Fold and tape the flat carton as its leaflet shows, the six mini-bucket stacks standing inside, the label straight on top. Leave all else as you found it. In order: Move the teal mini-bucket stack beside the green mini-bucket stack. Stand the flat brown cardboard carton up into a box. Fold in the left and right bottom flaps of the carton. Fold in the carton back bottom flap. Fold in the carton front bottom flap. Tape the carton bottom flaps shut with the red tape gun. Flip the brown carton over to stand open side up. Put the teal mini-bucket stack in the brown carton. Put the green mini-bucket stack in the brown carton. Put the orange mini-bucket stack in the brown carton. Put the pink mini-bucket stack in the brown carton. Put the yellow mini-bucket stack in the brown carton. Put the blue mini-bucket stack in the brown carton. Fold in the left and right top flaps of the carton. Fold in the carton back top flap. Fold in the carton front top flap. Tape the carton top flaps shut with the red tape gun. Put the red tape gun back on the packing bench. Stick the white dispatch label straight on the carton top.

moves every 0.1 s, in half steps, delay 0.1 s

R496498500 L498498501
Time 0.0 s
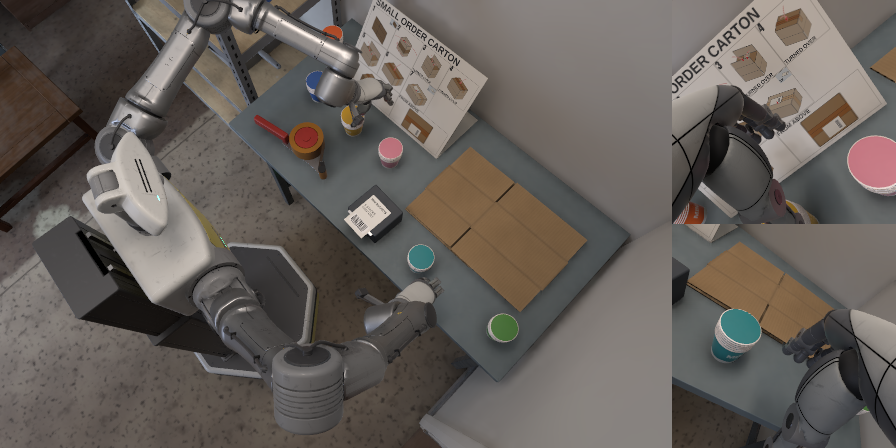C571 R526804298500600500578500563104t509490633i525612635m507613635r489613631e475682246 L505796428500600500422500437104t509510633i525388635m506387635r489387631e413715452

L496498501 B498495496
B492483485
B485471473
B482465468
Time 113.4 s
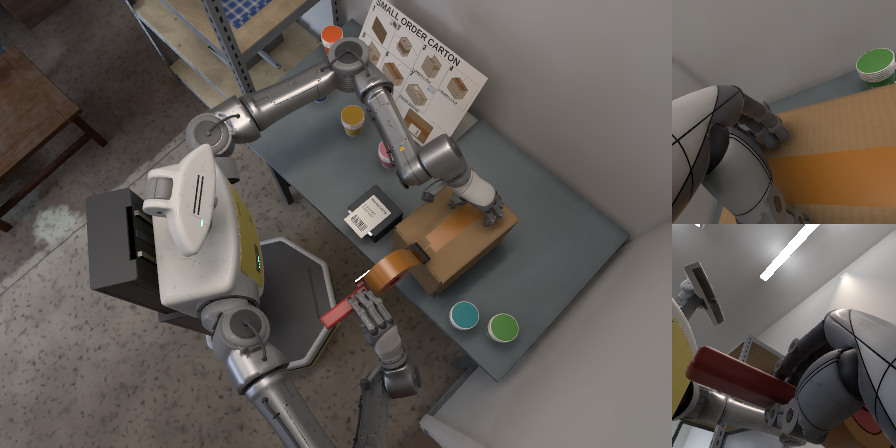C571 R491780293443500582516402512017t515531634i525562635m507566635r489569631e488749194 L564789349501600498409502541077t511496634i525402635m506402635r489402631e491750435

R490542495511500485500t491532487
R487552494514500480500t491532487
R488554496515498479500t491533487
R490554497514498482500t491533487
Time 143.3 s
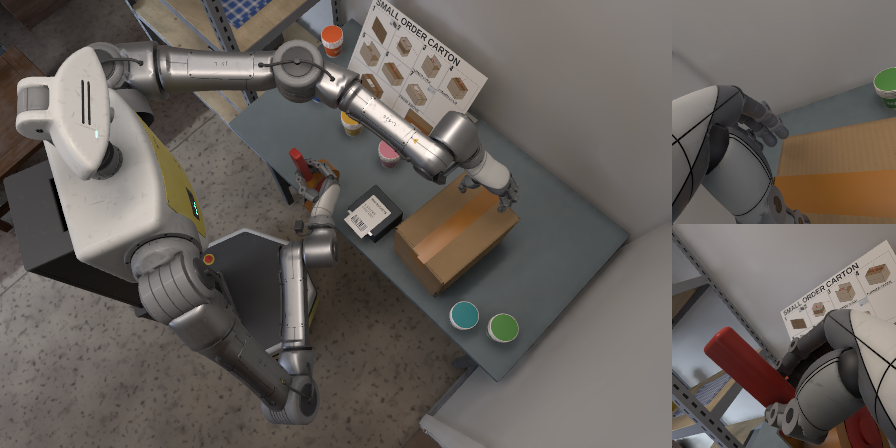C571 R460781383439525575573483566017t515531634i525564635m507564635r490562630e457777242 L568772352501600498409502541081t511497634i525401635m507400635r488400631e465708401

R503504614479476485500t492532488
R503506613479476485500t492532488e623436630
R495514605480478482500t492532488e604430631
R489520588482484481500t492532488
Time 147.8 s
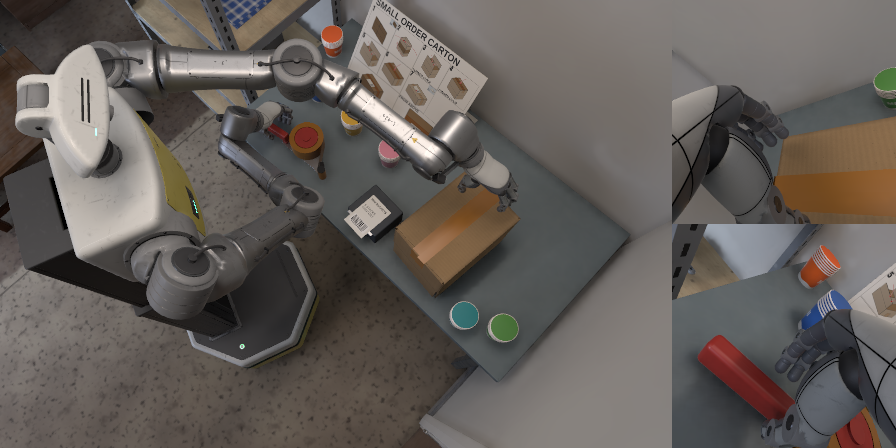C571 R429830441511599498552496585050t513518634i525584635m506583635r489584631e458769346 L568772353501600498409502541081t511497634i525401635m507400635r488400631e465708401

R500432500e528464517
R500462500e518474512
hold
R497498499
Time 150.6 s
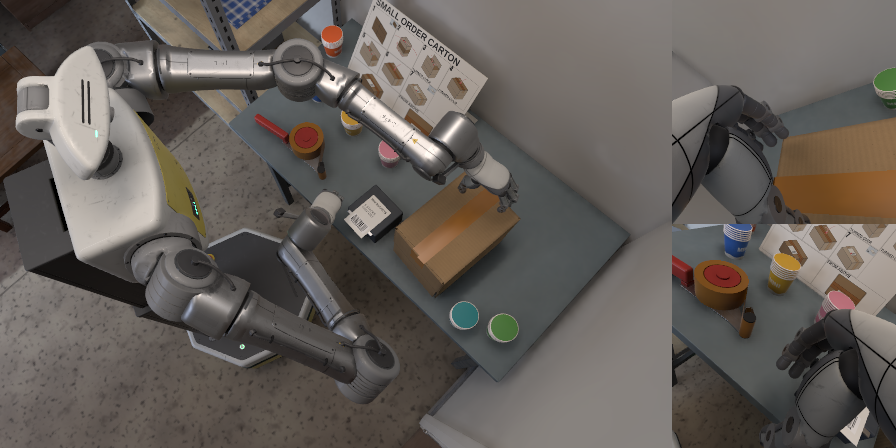C571 R468810357478597505550507586059t512513634i525588635m506588635r489589631e495741251 L568772352501600498409502541081t511497634i525401635m507400635r488400631e465708401

R561488408516494513500e464406400 L467498508492486495500i500508500m500508500r500509500
R562488410515494511500e465408421 L449504513487476494500t501495500i500505500m500505500r500505500
R560490410515494511500e471412441 L437508516483470494500t501495500i500505500m500505500r500505500
R560490410516494513500 L432510513482470492500t500497500i500502500m500501500
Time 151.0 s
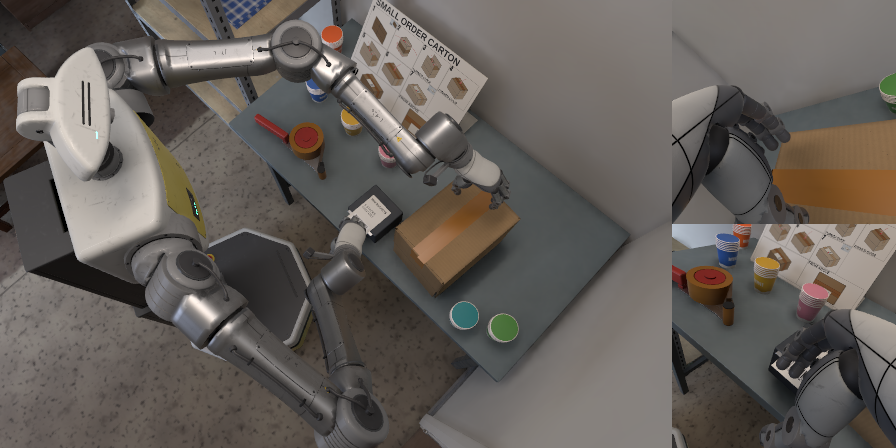C571 R482807337469594515546501589059t512513634i525588635m506588635r489589631e488721228 L563772353505600493405507531068t512492634i525407635m507407635r489408631e464706415

R564488411515494511500 L432508511481470490500t501487500i500507500m500504500
R570488415516502507500 L433508511479468491500t500498500i500502500
R574490420514510503500 L434510513480468493500t500493500i500504500
R576492426511518500500 L435510510482468492500t499504500i500499500
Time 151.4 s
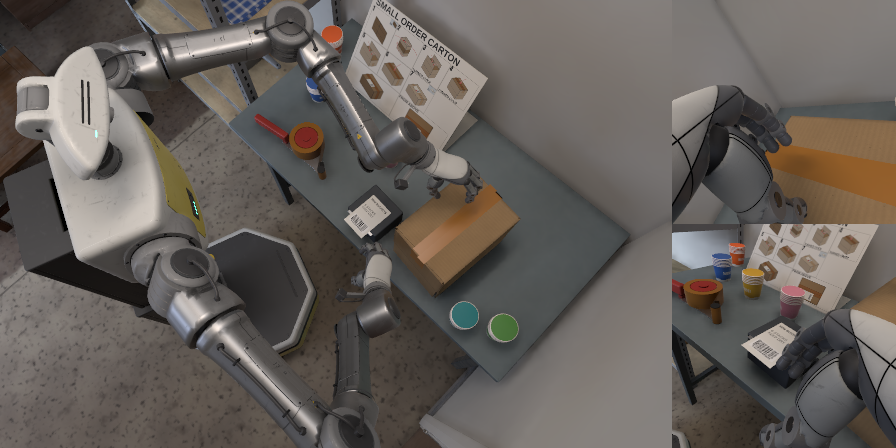C571 R496805319462589526544493590059t512513634i525588635m506588635r489589631e484704222 L550773355516597482402517507055t513483634i525413635m507411635r489410631e457716433

R581492432509526496500 L435508510482468492500i500499500
R583492436509528495500 L433508511482468492500
R583494438509528495500 L434510513482468492500
R584494440509528495500 L438518511482468492500e468568506
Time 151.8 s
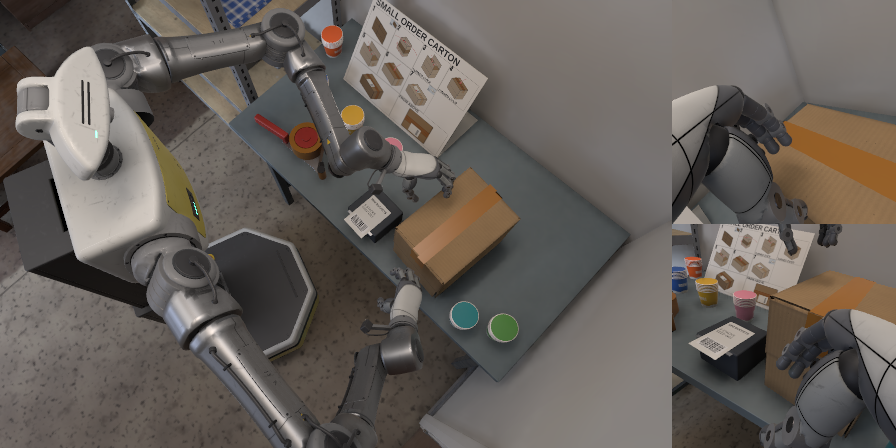C571 R514803304469587539557485580059t512513634i525588635m506588635r489589631e479701217 L536775357527593474405523481058t513486634i525412635m507411635r489410631e450731441

R584496444509528495500 L443528507484468491500e469568497
R584502463509526495500 L448552499486472492500e468576484
R585508487507522495500 L454574492487476494500e464582473
R586514516504514499500 L462594491489478494500e461584466
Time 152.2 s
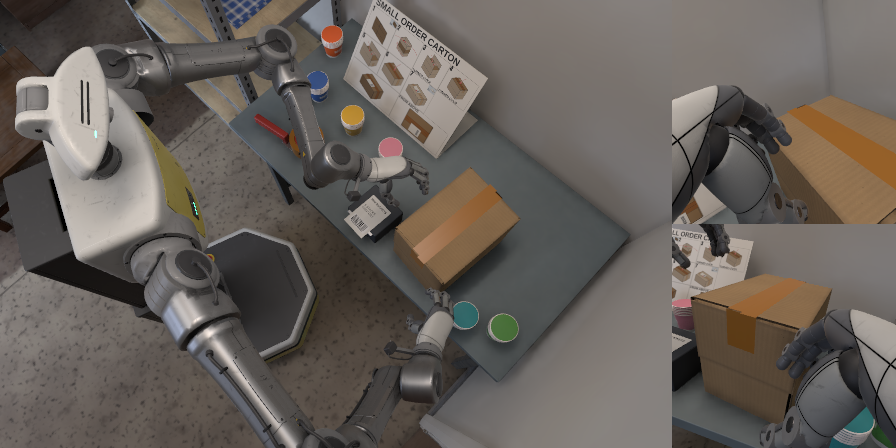C571 R534802293480584550571477566059t512513634i525588635m506588635r489589631e477704216 L525781358540587470413525457059t513486634i525412635m507411635r489410631e442746441

R585522542 L466604490489480494500e459582460
R576536552497504499500 L472608487490482495500e460574458
R563548551 L480602486492486497500e466562455
R537554535 L489584487e477542464
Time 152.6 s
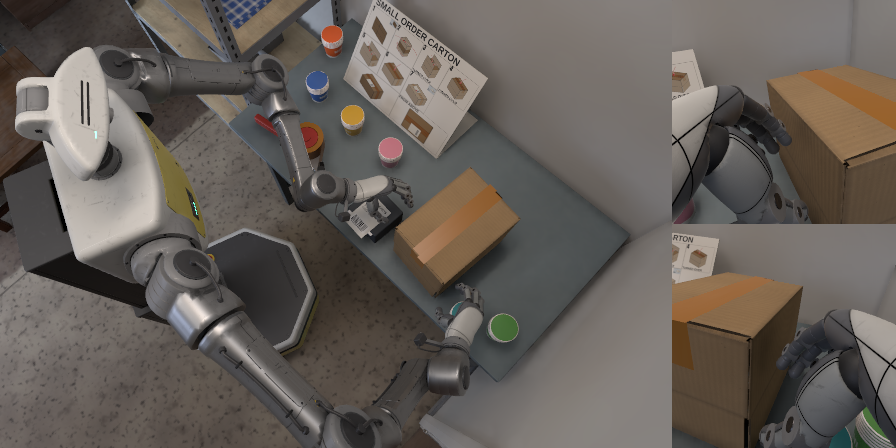C571 R552807299484583553575476561059t512513634i525588635m506588635r489589631e486713225 L518802355548582470422524443059t513486634i525412635m507411635r489410631e433763434

R517550521 L496560491e490524474
R504530511 L499528496e497510486
R498510507 Le500502494
L496498501
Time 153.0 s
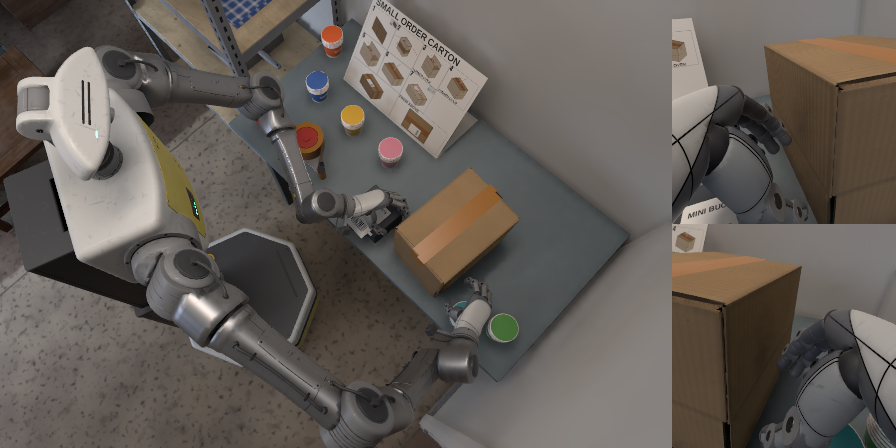C571 R558817303484584552576476561059t512513634i525588635m506588635r489589631e491722233 L518816353550581470424524440059t513486634i525412635m507411635r489410631e430770428

hold
hold
hold
L500498500
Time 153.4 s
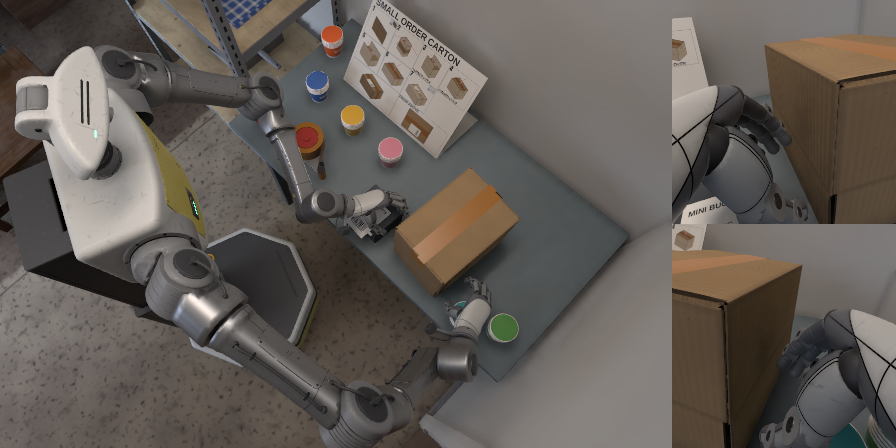C571 R558817304485584552576476561059t512513634i525588635m506588635r489589631e491722233 L518816353550582470424524440059t513486634i525412635m507411635r489410631e430770428

L501498502
hold
hold
hold
R494496511 L504498494
